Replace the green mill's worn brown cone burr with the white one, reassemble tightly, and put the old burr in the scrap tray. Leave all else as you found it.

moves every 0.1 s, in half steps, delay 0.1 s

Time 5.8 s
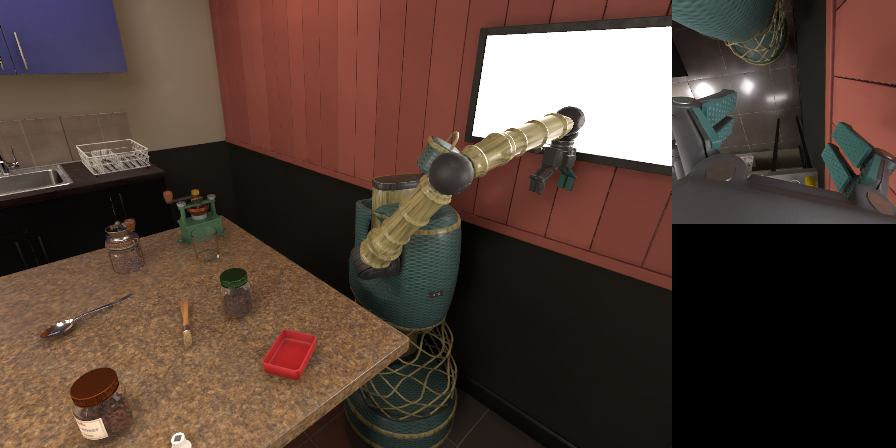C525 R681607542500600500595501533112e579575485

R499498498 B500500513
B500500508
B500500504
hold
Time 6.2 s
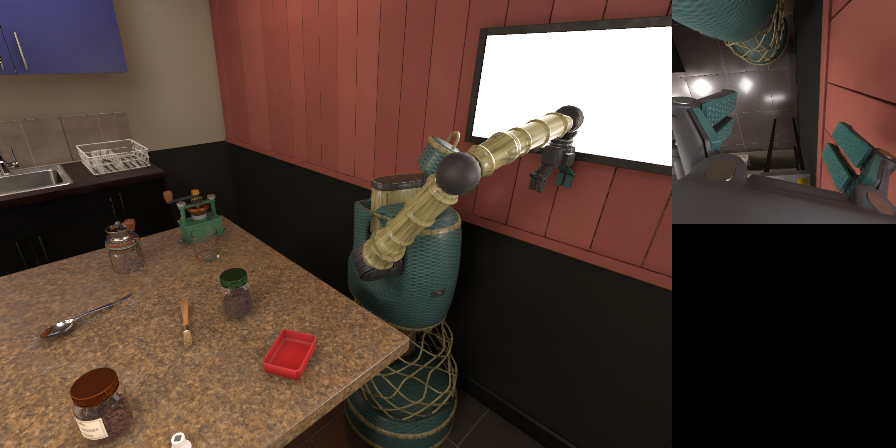C525 R682607545500600500593501536112e581575485

hold
hold
B504500500
B512500499
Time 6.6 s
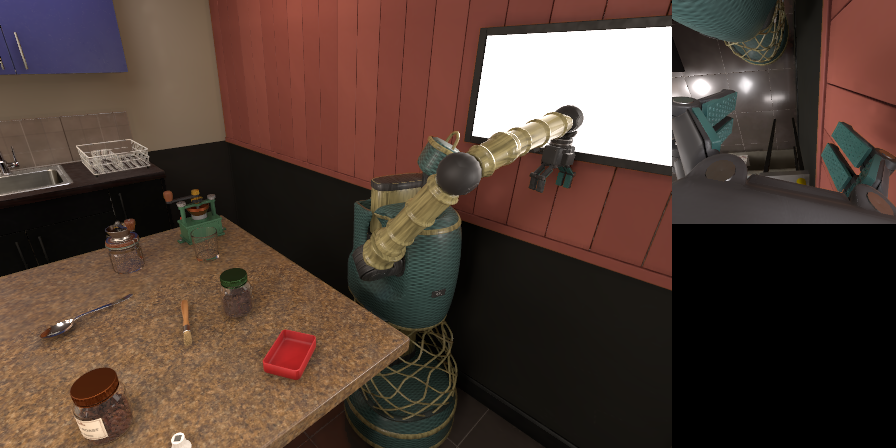C525 R682607545500600500593500536112e581575484

B524500498
B535500496
B545500496
B552500495
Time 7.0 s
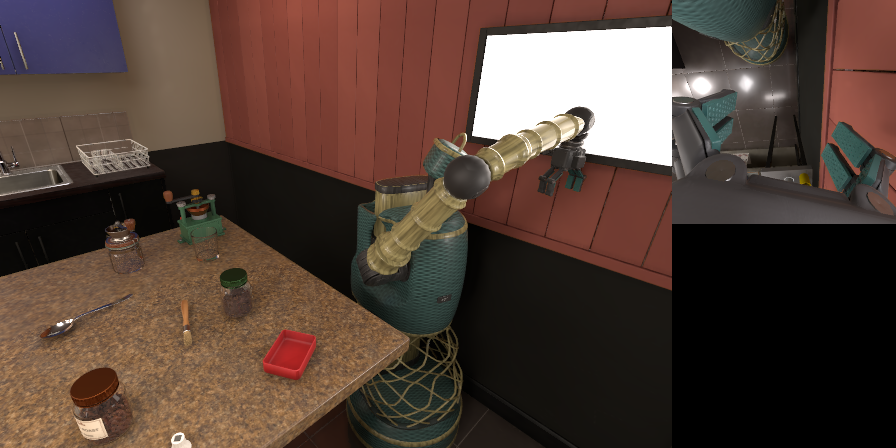C525 R687607531500600500594500535112e586575471

B559500494
B564500494
B566499494
B567499493
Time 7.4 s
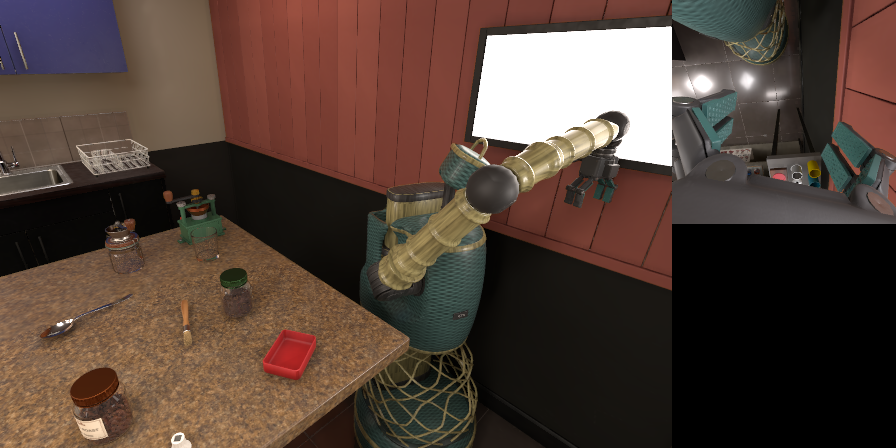C525 R696607503500600500594501533112e593575446

B566500495
B561500496
B554500495
B548500495
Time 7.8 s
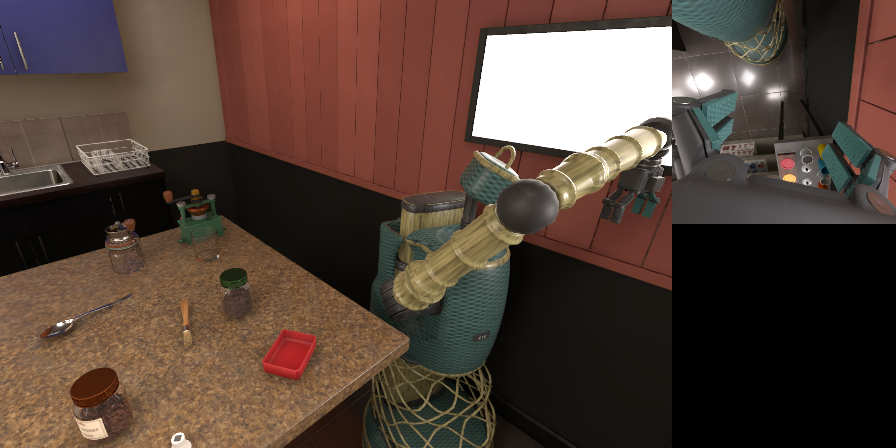C525 R703607477499600500595501532112e600575421

B539500496
B527500497
B516500499
B506500498
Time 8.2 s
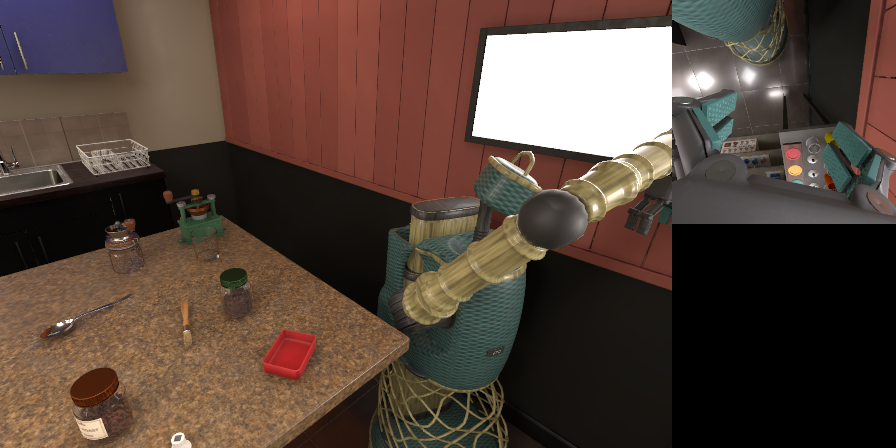C525 R707607464499600500595500531112e603575409

B500500494
B499500487
B500500479
B500500471
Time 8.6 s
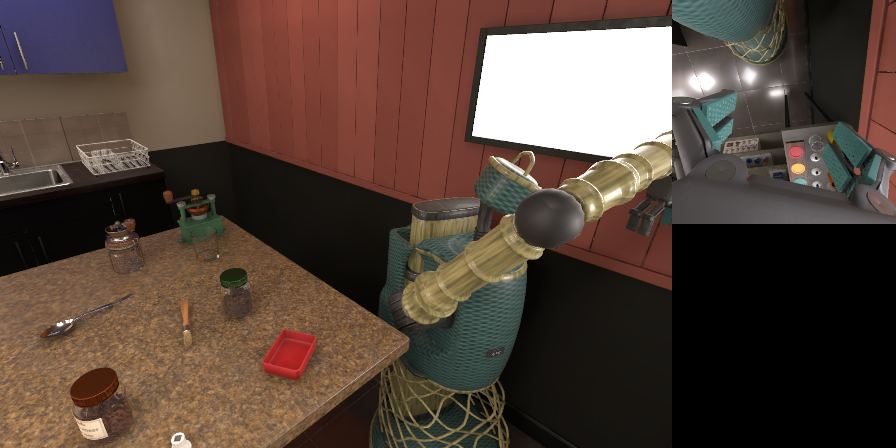C525 R705607461500600500596501528112e599575409

R499500498 B499500463
B499500456
B500500449
R500500497 B500500443
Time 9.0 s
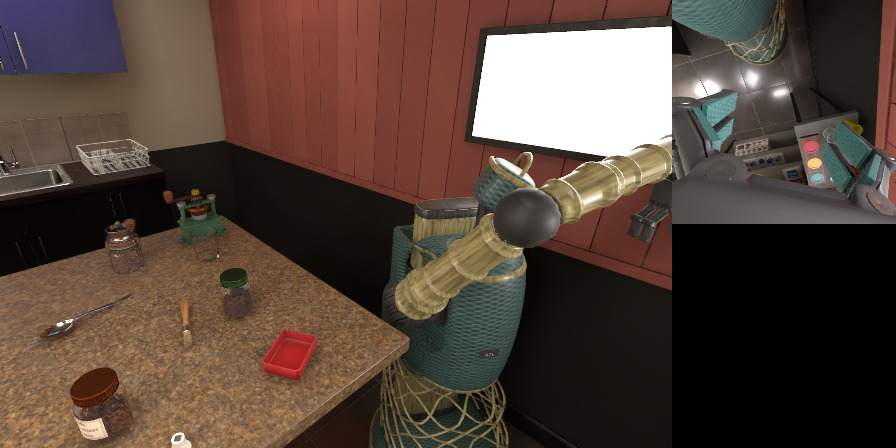C525 R698607448500600500599501515112e587575411

B500500437
R498498501 B500500432
B500500427
B500500424
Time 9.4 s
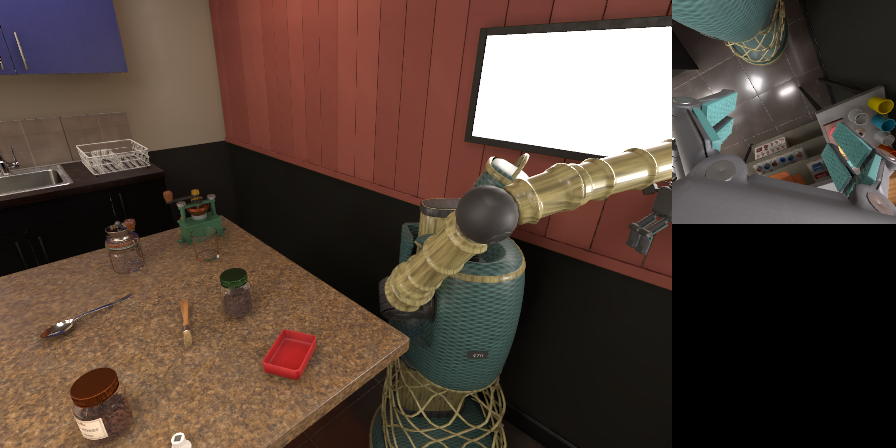C525 R685607430499600500600501495112e568575416

B500500421
R500500500 B500500418
B500500416
B500500416
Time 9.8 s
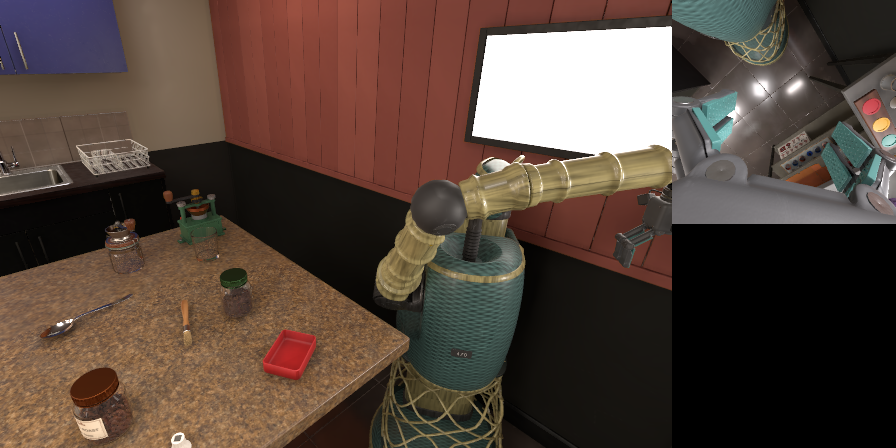C525 R664607413500600500596501471112e547575428

B500500417
B500500417
B500500418
B500500421
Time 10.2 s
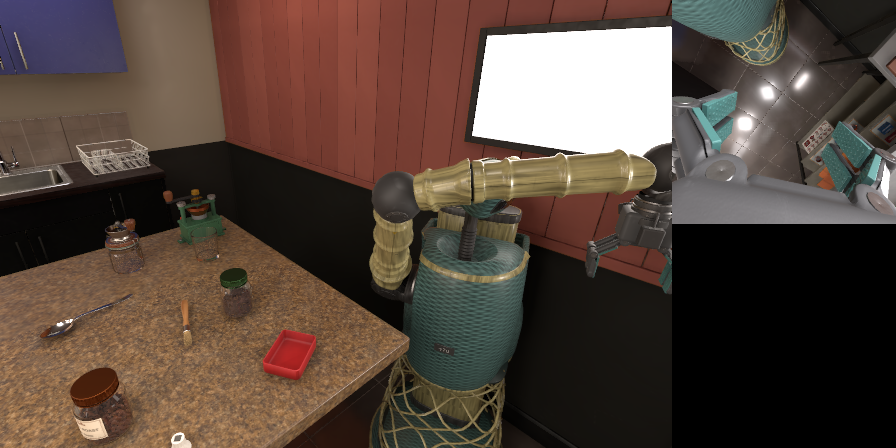C525 R639607402500600500586500448112e529575445

B500500424
B500500428
B500500432
B500500437
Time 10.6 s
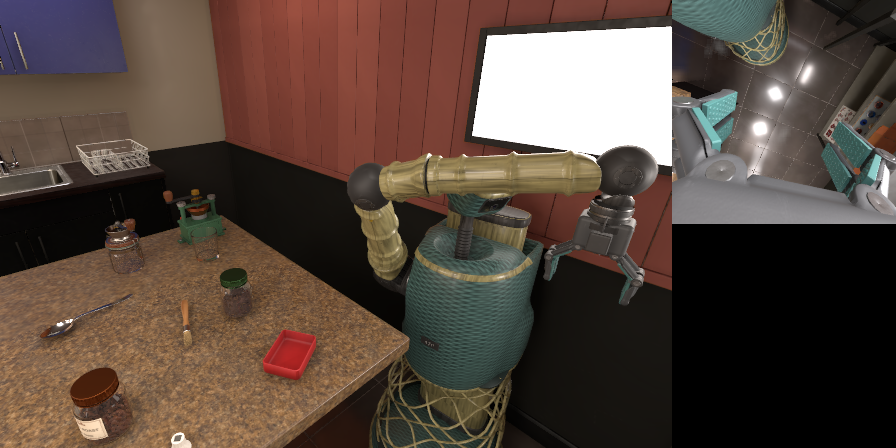C525 R615607397500600500572500431112e518575463

B500500443
B500500449
B500500456
R503500500 B500500464
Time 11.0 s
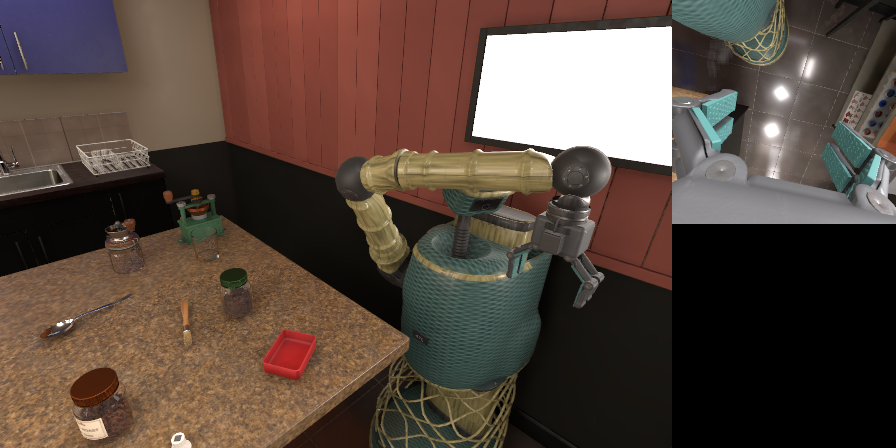C525 R598607397500600500561500420112e512575477

B500500472
B500500479
B500500486
R502500499
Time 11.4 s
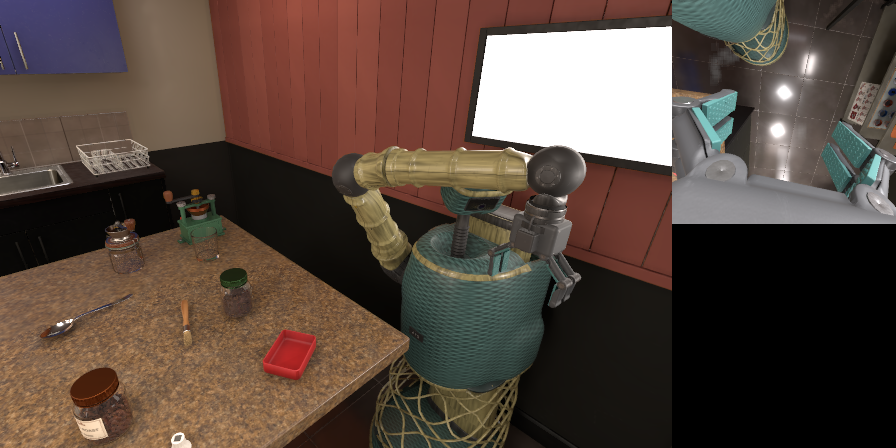C525 R591607398500600500555500417112e510575484

hold
hold
hold
hold
R500498500
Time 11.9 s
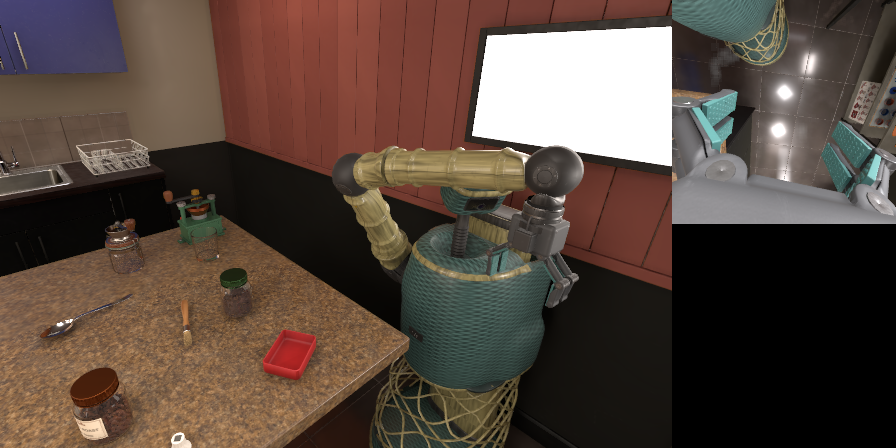C525 R591607398500600500555500416112e510575484

R500494500
R500488500e500486500
R500480500e499478498
R503474500e499472498
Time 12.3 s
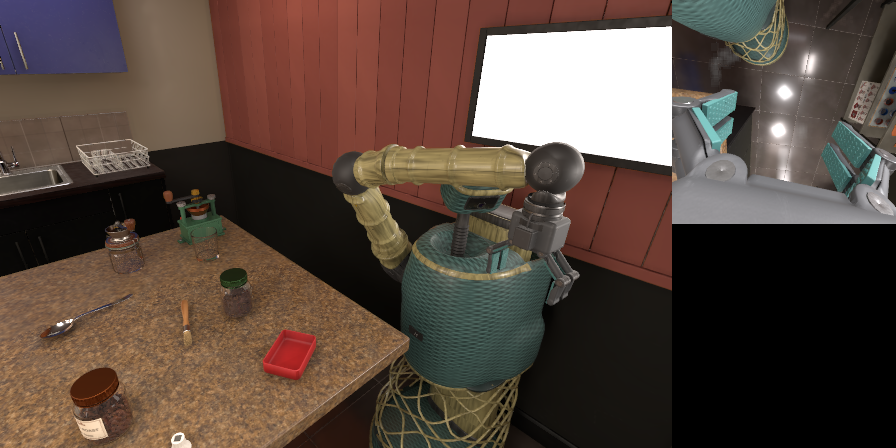C525 R591604398500600500555500416112e510573484

R501470502e500468500
R500462500e500460500
R500456500e500456500
R500452500e503456500
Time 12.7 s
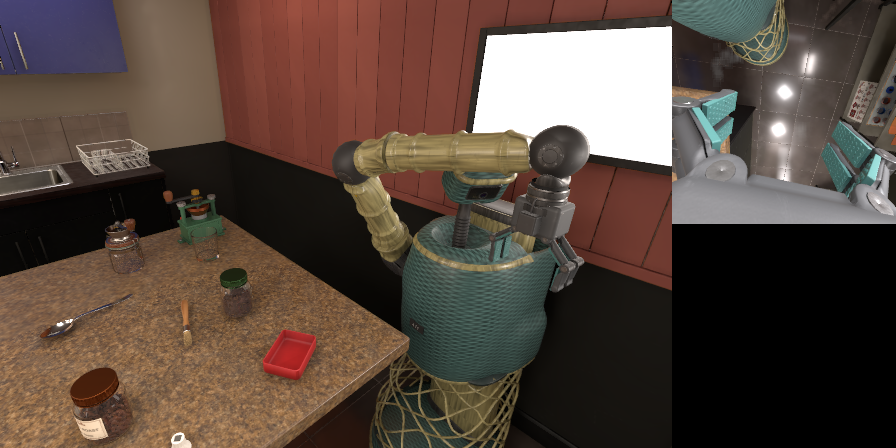C525 R591596398500600500555500416112e510565484

R500448500e503458500
R500452500e503458500
R500458500e500458500
R500458500e500458500
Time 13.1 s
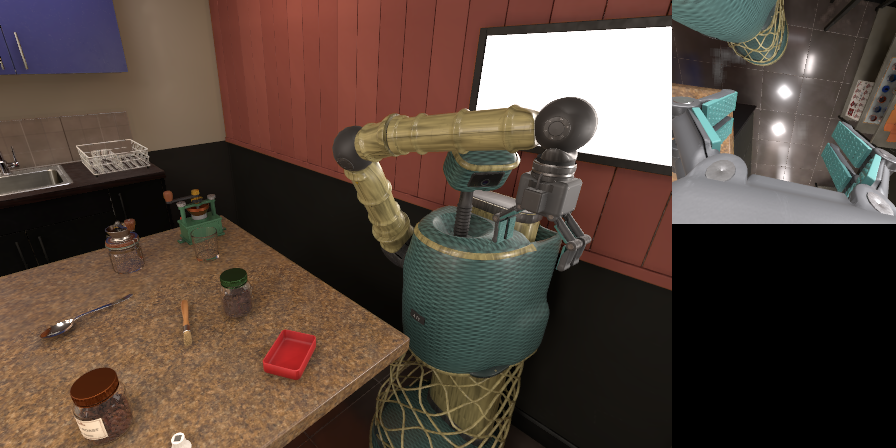C525 R591586398500600500555500416112e511555484

R500456500e500458500
R501460502e500458500
R500462500e500458500
R500458500e500458500
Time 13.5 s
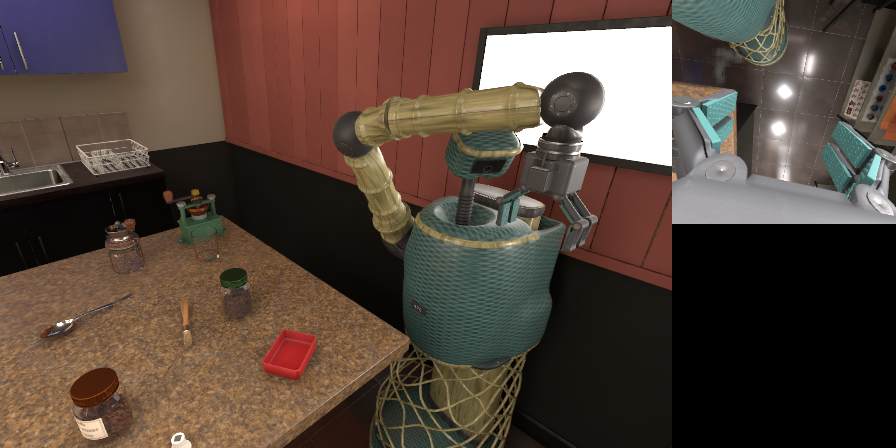C525 R591577398500600500555501416112e511546484

R500458500e500458500
R500458500e500458500
R500460500e500458500
R500456500e500458500
